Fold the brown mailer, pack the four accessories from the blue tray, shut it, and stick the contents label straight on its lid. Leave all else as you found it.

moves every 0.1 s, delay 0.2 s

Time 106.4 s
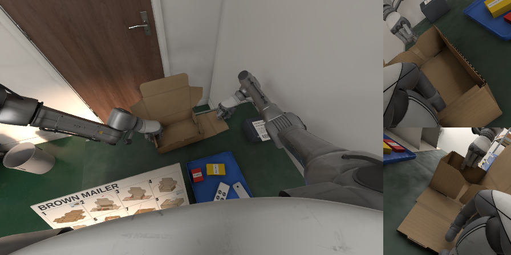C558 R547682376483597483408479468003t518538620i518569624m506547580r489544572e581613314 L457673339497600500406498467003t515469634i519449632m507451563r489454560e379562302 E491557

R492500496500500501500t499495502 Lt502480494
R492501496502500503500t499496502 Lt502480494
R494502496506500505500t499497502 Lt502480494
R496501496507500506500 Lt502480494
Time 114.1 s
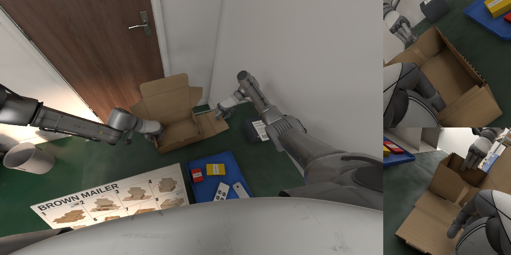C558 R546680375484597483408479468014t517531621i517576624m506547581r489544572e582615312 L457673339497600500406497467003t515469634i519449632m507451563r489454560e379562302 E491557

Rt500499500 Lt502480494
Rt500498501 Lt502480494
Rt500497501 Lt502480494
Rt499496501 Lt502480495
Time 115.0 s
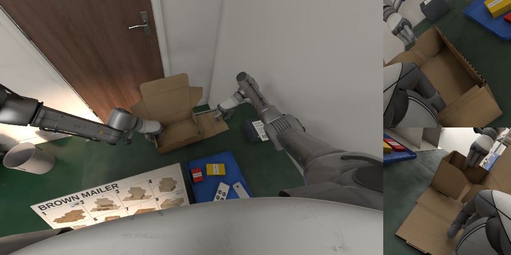C558 R546682375484597483408479467018t516527622i517576624m506547581r489544572e581615313 L457673339497600500406498467003t515469635i519449632m507451563r489454560e379562302 E491557

Lt502480494
R500501499t500497501 Lt502480494
R497501498500500499500 Lt502480494
R494501497501500499500 Lt502480494
R493502496501500499500t500497500 Lt502480494
R493502496500500500500t500499500 Lt502480494
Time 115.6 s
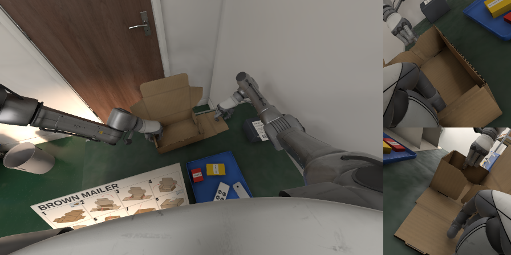C558 R545682375485597483408480467020t515525622i517576624m506547581r489544572e581615313 L457673339497600500406498467003t515469634i519449632m507451563r489454560e379562302 E491557

R494502497499500501500t500501500 Lt502480494
R496501498499500502500t501503501 Lt502480495
R497499498499500502500t501505501 Lt502480495
R498498498t501507501 Lt502480494
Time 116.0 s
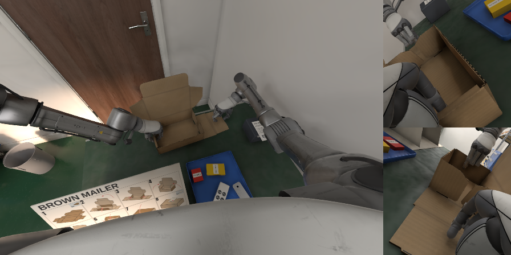C558 R543682374486598484407481467025t515520622i517576624m506547581r489544572e581617311 L457673339497600500406498467003t515469634i519449632m507451563r489454560e379562303 E491557

R499496499499500502500t502508500 Lt502480494
R499494499499500503500t502509499 Lt502480494
R498494499t502510498 Lt502480494
Rt502511498 Lt502480494
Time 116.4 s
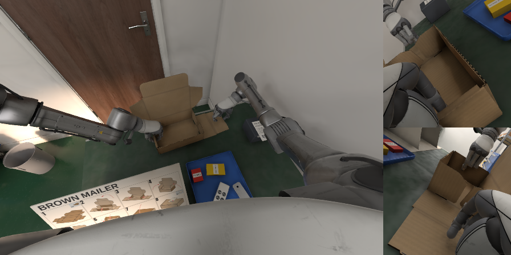C558 R543681374484597483408479468026t514519624i517576624m506547581r489544572e581616311 L457673339497600500406497467003t515469634i519449632m507451563r489454560e379562302 E491557

Rt502511498 Lt502480494
Rt502512497 Lt502480495
Rt503513497 Lt502480495
R497498498 Lt502480494
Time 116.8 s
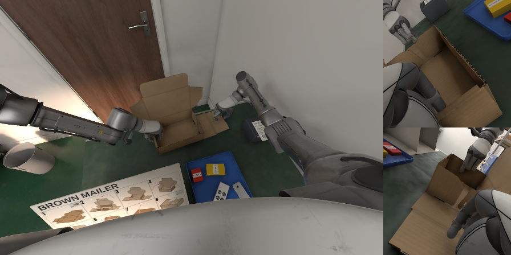C558 R543680374483597483408478468025t515520623i517576624m506547581r489544572e581616311 L457673339497600500406497467003t515469634i519449632m507451563r489454560e379562302 E491557

R496495498t503514497 Lt502480494
R496493497t503514497 Lt502480494
R495493497t503515497 Lt502480494
R495493497 Lt502480495
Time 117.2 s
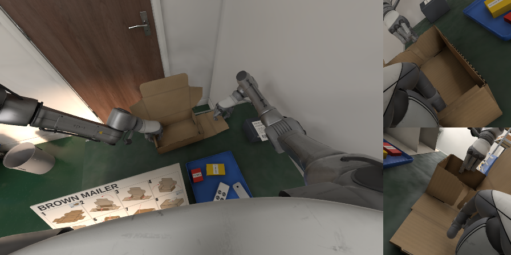C558 R543679374483597483408478468024t515522623i517576624m506547581r489544572e582616311 L457673339497600500406497467003t515469634i519449632m507451563r489454560e379562302 E491557

R495493497t503515497 Lt502480495
R494494497t503515497 Lt502480494
R494494497t503515497 Lt502480494
R494494497 Lt502480494
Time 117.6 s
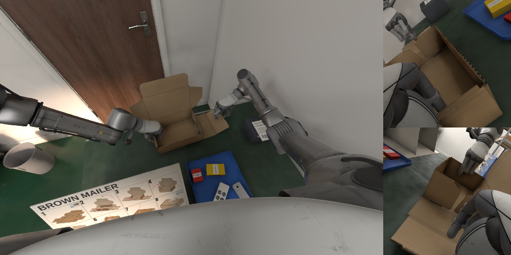C558 R543675374483597483408478468022t515523622i517576624m506547581r489544572e583617310 L457673339497600500406497467003t515469635i519449632m507451563r489454560e379562302 E491557

R494494496t503515497 Lt502480494
R494495496 Lt502480495
R494496497t502511498 Lt502480495
Rt502509499 Lt502480494
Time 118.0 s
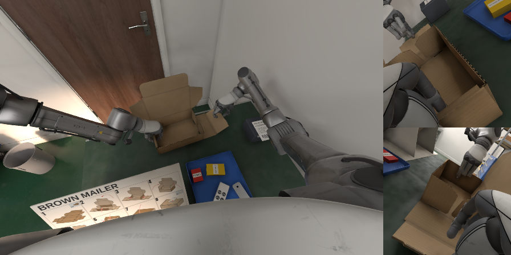C558 R542672374483597483408478468017t516528621i517576624m506547581r489544572e584617309 L457673339497600500406497467003t515469634i519449632m507451563r489454560e379562302 E491557

Rt501507499 Lt502480494
Rt501505500 Lt502480494
Rt501504500 Lt502480494
R497501497t501504500 Lt502480494
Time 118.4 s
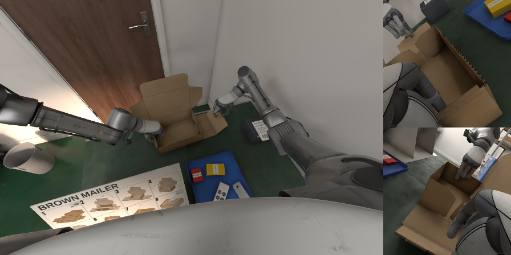C558 R541671374483597483408478468014t517531621i517576624m506547581r489544572e584617309 L457673339497600500406497467003t515469634i519449632m507451563r489454560e379562302 E491557

R495494496502500503500t501503500 Lt502480495
R493486495506500507500t501503500 Lt502480495
R491479494505500508500t501502500 Lt502480494
R488476494502500508500 Lt502480494
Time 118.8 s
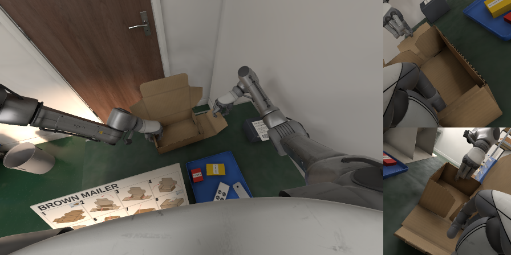C558 R541670373481597484408477467016t516529622i517576624m506547581r489544572e585618308 L457673339497600500406497467003t515469634i519449632m507451563r489454560e379562302 E491557

R483473493500500507500t500501500 Lt502480494
R478471491499500505500t500500501e501501498 Lt502480494
R474472489498500504500e504498501 Lt502480494
R472474488498500505500t500499500e500500501 Lt502480494
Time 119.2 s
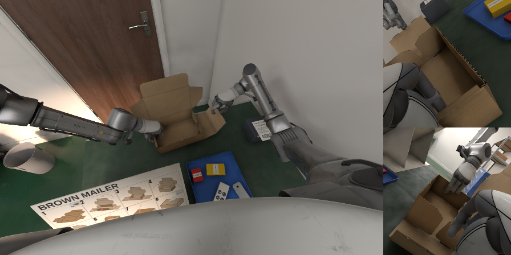C558 R535660371471595490411469466016t516529622i517576624m506547581r489544572e587621304 L457673339497600500406497467003t515469634i519449632m507451563r489454560e379562302 E491557

R469478488497500506500 Lt502480495
R466482487497500508500 Lt502480495
R465486486496500509500t500500499 Lt502480494
R465490486496500510500 Lt502480494
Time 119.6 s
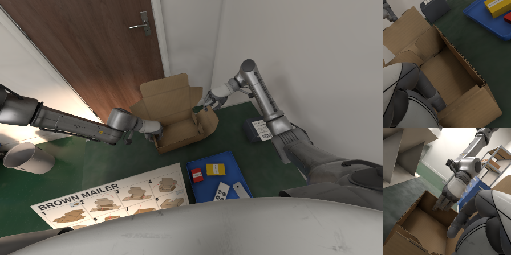C558 R523648367465593487413463467019t516526622i517576624m506547581r489544572e587621303 L457673339497600500406497467003t515469634i519449632m507451563r489454560e379562302 E491557

R465495486496500510500 Lt502480494
R465497486497500509500 Lt502480494
R477499491498500506500t500500501 Lt502480494
R493497497 Lt502480494
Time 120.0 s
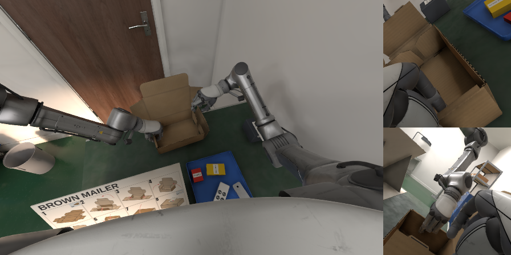C558 R508644361453587483419450470019t516526621i517576624m506547581r489544572e580626301 L457673339497600500406498467003t515469634i519449632m507451563r489454560e380562302 E491557

R509481503t500500501 Lt502480494
R520464507 Lt502480494
R525468509 Lt502480494
R525484510t500499500 Lt502480495
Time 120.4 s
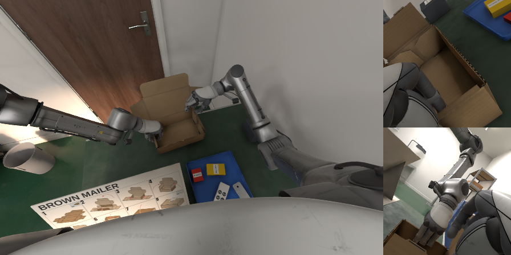C558 R503640359449584481421446471020t516525622i517576624m506547581r489544572e578627300 L458673339498600500406498467003t515469634i519449632m507451563r489454560e380562302 E491557

R517495506 Lt502480495
Lt502480494
R501500500 Lt502480494
Lt502480494
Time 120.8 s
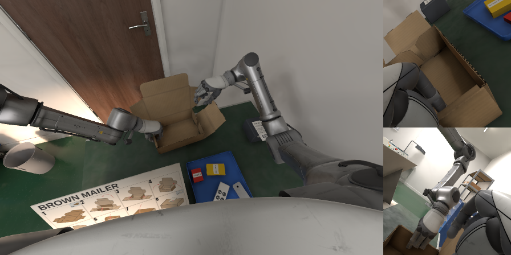C558 R512631362449584481422445471020t515525623i517576624m506547581r489544572e583623303 L457673339497600500406498467003t515469635i519449632m507451563r489454560e379562302 E491557

Lt502480494
Rt499498502i499504503 Lt502480494
Rt497490509i498515510 Lt502480494
Rt495477512i498527511 Lt502480494
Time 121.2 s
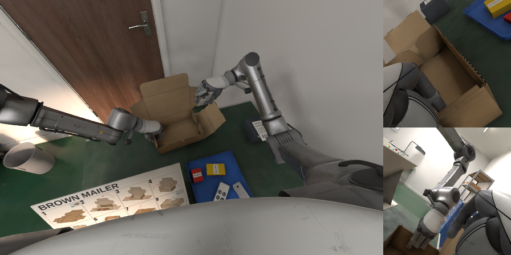C558 R513631362449584481422445471020t515525623i517576624m506547581r489544572e584623303 L457673339497600500406498467003t515469634i519449632m507451563r489454560e380562302 E491557

Rt494470507i500525506 Lt502480494
Ri501518500 Lt502480494
Lt502480494
Rt500496499 Lt502480495
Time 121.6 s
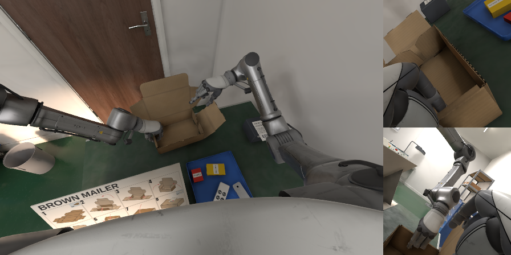C558 R513631362449584481422445471063t510497635i515606635m506547581r489544572e584623303 L457673339497600500406498467003t515469634i519449632m507451563r489454560e380562302 E491557

Lt502480495
R502501500t500502500i500496501 Lt502480494
R516507502500505498500t501506500i500492501 Lt502480494
R534513504500512495500t501509501i500490501 Lt502480494
R543516505501515494500t501509500i500491500 Lt502480494
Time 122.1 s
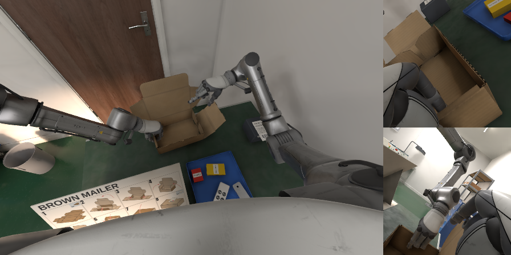C558 R513631362449584481422445471071t509491633i516611635m506547581r489544572e584623303 L457673339497600500406498467003t515469635i519449632m507451563r489454560e380562302 E491557

R544517505501515495500t501510500i500491500 Lt502480494
R542518506501515495500t501504500i500496500 Lt502480494
R541518506501515494500t500503500i500496500e517505479 Lt502480494
R541518506500514494500t500502500i500498500 Lt502480494
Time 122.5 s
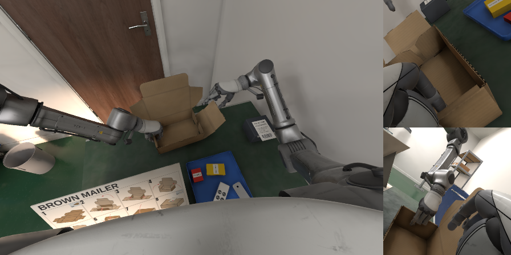C558 R529638365453588492413452487052t511503634i516597636m506547581r489544572e594625294 L457673339497600500406498467003t515469634i519449632m507451563r489454560e379562302 E491557

R540518506500514494500t501512500i501489500m500500498r500500498 Lt502480494
R535523506501513495500t500501500i500499500m500500499r501500500 Lt502480494
R527528506501510496500t500499500i500503500 Lt502480495
R515535504m500500501r500500501 Lt502480495
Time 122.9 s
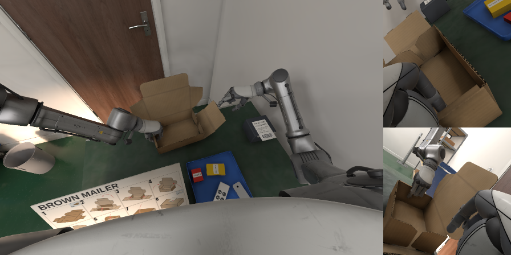C558 R548646368459591501409459506044t512509634i516591636m506547580r489544571e602626285 L457673339497600500406498467003t515469634i519449632m507451563r489454560e379562303 E491557

R503537502 Lt502480494
R485518497501496501500 Lt502480494
R469492493501492504500 Lt502480494
R462480491501487505500 Lt502480494
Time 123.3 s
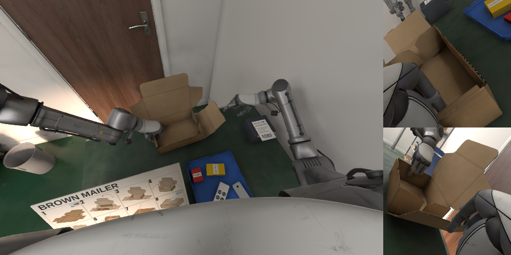C558 R555660370462592505409462514046t512508634i516594636m506547580r489544572e602628281 L457673339497600500406498467003t515469635i519449632m507451563r489454560e379562303 E491557

R461480492500483505500 Lt502480494
R461484493499482505500 Lt502480494
R461488493499482505500 Lt502480494
R462492493499483505500e475496524 Lt502480495
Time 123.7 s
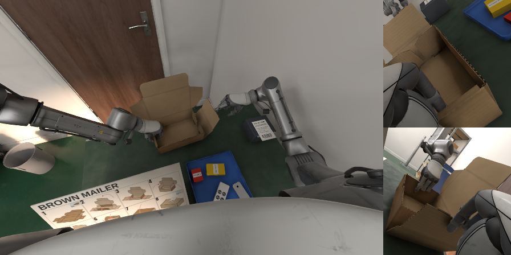C558 R540655367456590499410456497046t512508634i516594636m506547580r489544572e597628287 L457673339497600500406497467003t515469634i519449632m507451563r489454560e379562303 E491557

R464496492499486504500 Lt502480495
R468501491499491504500 Lt502480494
R472505490499496504500t500499500i500500499 Lt502480494
R475508491499499503500t501503500i500496500 Lt502480494
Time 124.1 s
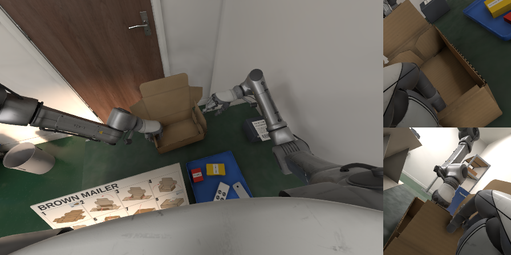C558 R524651363452587487417450476046t512508634i516593636m506547580r489544572e588627296 L457673339497600500406498467003t515469635i519449632m507451563r489454560e379562302 E491557

R477511491499500502500i500496500 Lt502480494
R479513493500500499500 Lt502480494
R481514494501500496500t501503500 Lt502480494
R486514496504500490500 Lt502480494
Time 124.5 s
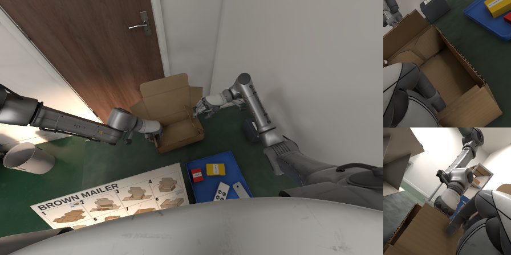C558 R512655359448584483420446474041t512510634i516587635m506547580r489544572e581629295 L457673339497600500406498467003t515469634i519449632m507451563r489454560e379562302 E491557

R492514497506500485500t500502500i500496500m500500499r500500499 Lt502480494
R496512498506500482500t500507499i501490499m500500497r500500497 Lt502480494
R498511499506501482500t500513499i501482498m500500496r500500497 Lt502480495
R499510499506501482500t500509500i501488499r500500497 Lt502480495
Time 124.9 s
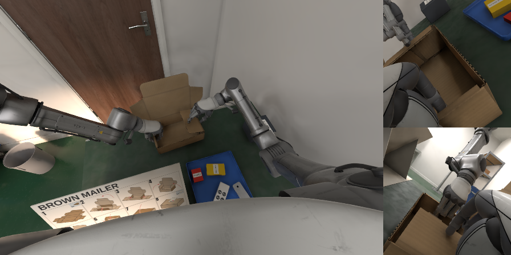C558 R507661358460591487414458471038t512513634i516588635m506547580r489544571e579630295 L457673339497600500406498467003t515469634i519449632m507451563r489454560e380562303 E491557

R498510499506500482500t500510499i501489498m500500497r500500497 Lt502480494
R498509499506500482500t500511498i501489498m500500497r500500497 Lt502480494
R498508499506500481500t500506499i500494499r500501498 Lt502480494
R498508499506500481500t500505500i500497500e490497507 Lt502480494
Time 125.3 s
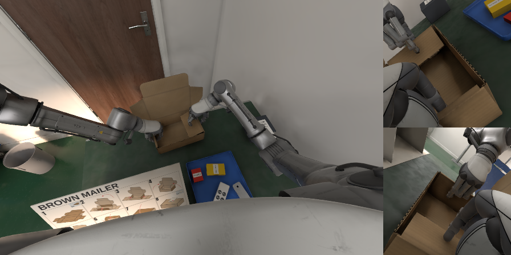C558 R507666358486599496406486470025t514520634i517575634m506547576r489544567e579629297 L457673339497600500406498467003t515469635i519449632m507451563r489454560e379562303 E491557

R499508499506499483500t500507500i500496500e489498506 Lt502480494
R500506499504499488500t500508499i500496500 Lt502480494
R501503500502500494500t500508499i500495500m500501501 Lt502480494
R503502500501500497500t500510498i500494499 Lt502480494
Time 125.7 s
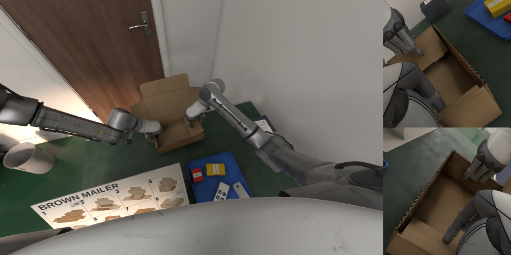C558 R508669358513599504406514470019t514523634i517570634m507547573r489545565e576628300 L457673339498600500406498467003t515469634i519449632m507451563r489454560e380562303 E491557

R503502500501500497500t500511498i501493498 Lt502480494
R503501500t500511498i501490498 Lt502480494
R503501500500500498500t499511498i501489497 Lt502480494
R503501501501500497500t499512498i501488497m500500499 Lt502480494
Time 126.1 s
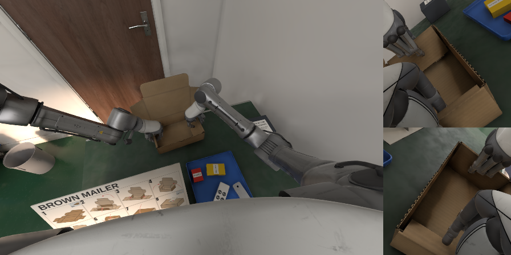C558 R508669359521598507407522470014t515527633i517568634m507547574r489545565e575627301 L457673339497600500406498467003t515469634i519449632m507451563r489454560e380562303 E491557

R503501501501500497500t499513497i502487496 Lt502480494
R503500500501500498500t499513497i502486496r500500499 Lt502480494
R503500500500500498500t499513497i502486496m500500499 Lt502480494
Rt499514496i503483494 Lt502480494
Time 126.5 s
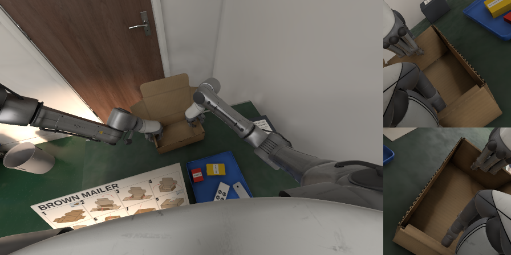C558 R510669359524597508408526470008t516532633i517564634m507547573r489545565e575627301 L458673339498600500406498467003t515469634i519448632m507451563r489454560e380562303 E491557

Rt499516495i503481493 Lt502480494
Rt499517495i503480493m500501499r500501499 Lt502480494
Rt499518494i504479492 Lt502480494
Rt499520494r500501499 Lt502480494
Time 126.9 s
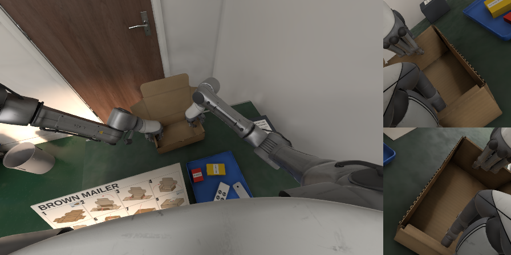C558 R510669359526596508408527470007t516532633i517564634m507547572r489545564e575627301 L458673339497600500405498467003t515469634i519448632m507451563r489454560e380562303 E491557

Rt499521493i504478491m500500499r500500499 Lt502480494
R502501500501500499500t499517495i502482493 Lt502480494
R502502500501500498500t499506498i500493497 Lt502480494
R501503499501500496500t500499500i500501500m500500501r500500501 Lt502480494
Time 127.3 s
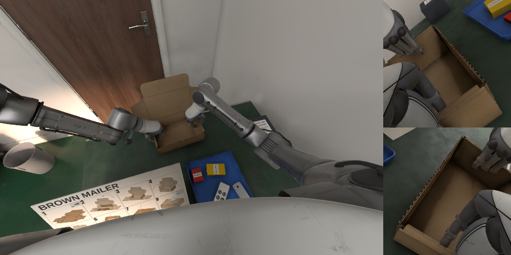C558 R510669359526596508408527470007t516533633i518563635m507548571r489546563e575627301 L458673339497600500405498467003t515469634i519448632m507451563r489454560e380562303 E491557

R501505499501500495500 Lt502480494
R501506499501500495500t500499500 Lt502480494
R501506499502501495500i500501500 Lt502480494
R501506499502501495500t500499499i500502500 Lt502480494
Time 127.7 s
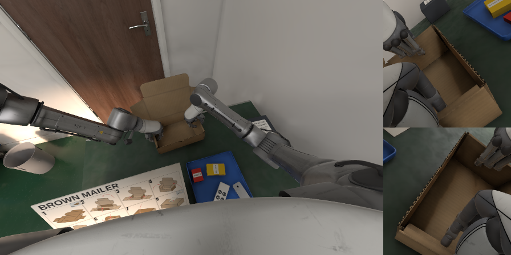C558 R510670359531595510410532471010t515530634i518565634m507548571r489546564e574626302 L458673339497600500405498467003t515469634i519448632m507451563r489454560e380562303 E491557

R502506499501500495500i500503500 Lt502480494
R502505500501500496500t500503500i499501500m500499509r500498508 Lt502480494
R502504500t500507500i499496500m500499507r500498506 Lt502480494
Rm500500504r500499503 Lt502480494
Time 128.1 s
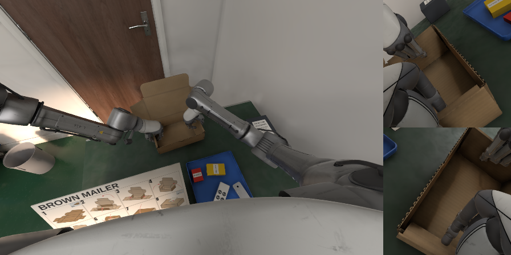C558 R510671359537592512412539472014t515528633i518568634m507548572r489545564e573626303 L458673339497600500405498467003t515469634i519448632m507451563r489454560e380562303 E491557

R503502501500500501500t500507499i500494499m500500499r500500499 Lt502480494
Rt501509498i501493498m500500498r500500498 Lt502480494
R504502501500501501500t500509498i501492498m500500498 Lt502480494
R504502501499501501500t500510498i501491497m500500498r500501498 Lt502480494
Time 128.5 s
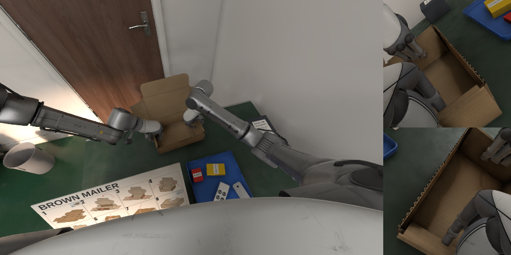C558 R510671359536592512412538472012t515529634i517568635m507547577r489544569e572626303 L458673339497600500405498467003t515469634i519448632m507451563r489454560e380562303 E491557

R504501501499500502500t500510498i501489497m500500498 Lt502480494
R504500501499500504500t500510498i502488496r500501498 Lt502480494
R504499501499500505500t500511497i502487496m500500498 Lt502480494
R504498501498500506500t499511497i502485495 Lt502480494
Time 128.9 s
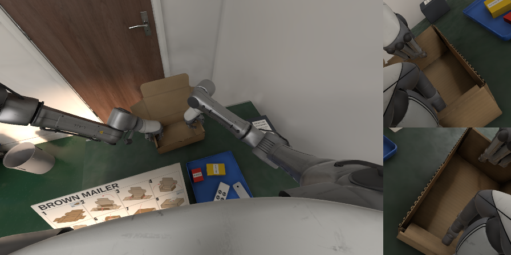C558 R510671359533594511411535472010t515531633i517568635m507547575r489545566e573626302 L458673339497600500405498467003t515469634i519448632m507451563r489454560e380562303 E491557

R504498501498500506500t499512497i502484495r500500499 Lt502480494
R504497501499501505500t500513497i503482494m500500499 Lt502480494
R503498501499501503500t499514496i503481493r500500499 Lt502480494
Rt499514496i503479492m500500499r500500499 Lt502480494
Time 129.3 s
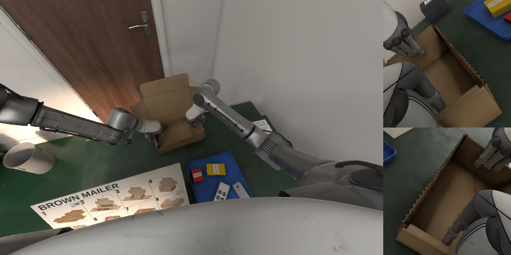C558 R510671359525596508408526471008t516533633i517568635m507547573r489545565e576627301 L458673339497600500405498467003t515469634i519448632m507451563r489454560e380562303 E491557

Rt499515496i503478492 Lt502480494
Rt499516495i504477491m500501499r500500499 Lt502480494
Rt499518494i504476491m500501498 Lt502480494
Rt500519493i505475490r500501499 Lt502480494
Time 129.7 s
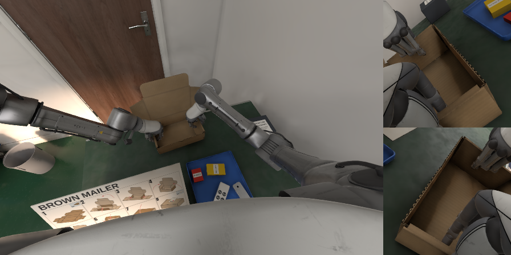C558 R511670359523597507407524471007t516534633i517567635m507547572r489545564e576627300 L458673339498600500405498467003t515469634i519448632m507451563r489454560e380562302 E491557

Rt500520493i505474489r500501499 Lt502480494
Rt500514496i501482494 Lt502480494
R501501500501499498500t500503499i497494498r500499500 Lt502480494
R498501501501499497500t500500499i499501500m500500501r500499501 Lt502480494
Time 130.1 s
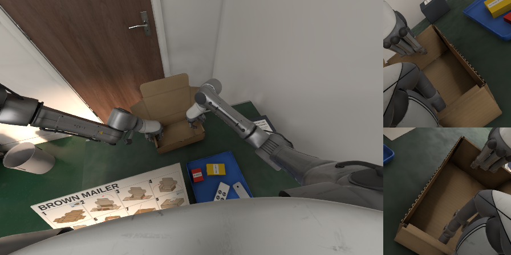C558 R510670359523597507407524471007t516534633i519565635m507548570r489546563e576627300 L458673339498600500405498467003t515469634i519448632m507451563r489454560e380562302 E491557

R497502500501499496500t500500499i499502500 Lt502480494
R496503500501499497500t500501500i499502500 Lt502480494
R497505500t500501500i499502500 Lt502480494
R499507500t500501500i498503500 Lt502480494
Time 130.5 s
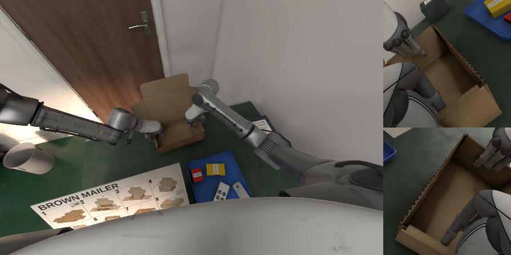C558 R510671359527596508409528470011t515530633i518567635m507548571r489545563e575627301 L457673339497600500405497467003t515469634i519448632m507451563r489454560e380562303 E491557

R500509500 Lt502480494
R500509499 Lt502480494
R500509499 Lt502480494
R499508499t501503499 Lt502480494
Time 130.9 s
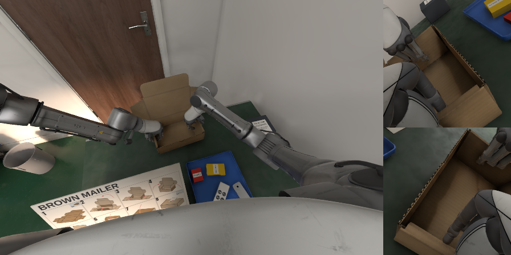C558 R509674359527596509409529470015t515528634i516571635m507548571r489545563e574627301 L458673339497600500405497467003t515469634i519448632m507451563r489454560e380562303 E491557

Lt502480494
R501502500t501509498i501494499m499499508r500499507 Lt502480494
R502501500t502521495i503483495m499499506r500499505 Lt502480494
R503501501t503532490i505472490m500500501r500501500 Lt502480494
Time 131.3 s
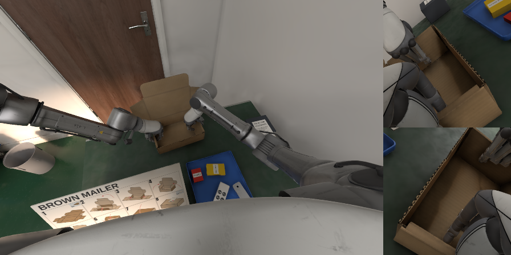C558 R509676359527596509409529470017t515527634i516572635m507548572r489545564e573627301 L458673339497600500405497467003t515469634i519448632m507451563r489454560e380562303 E491557

R503501501t503532489i505470488m500500497r500500497 Lt502480494
R503500500t503531489m500500497r500500497 Lt502480494
R502500499t503528489m500500497r500501497 Lt502480494
R501500499t503529489i501484493m500500497 Lt502480494
